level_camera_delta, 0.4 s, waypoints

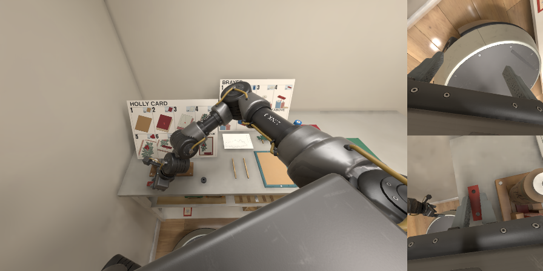R -220 587 240, -60 80 -1, -1 0 100, 19. L -256 1067 -112, 17 97 19, 70 -26 67, 110. Head -22 49. Camera 1446, 0 75 66, 100 0 0

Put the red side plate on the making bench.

R501523500500499500496 L500500500500500500500
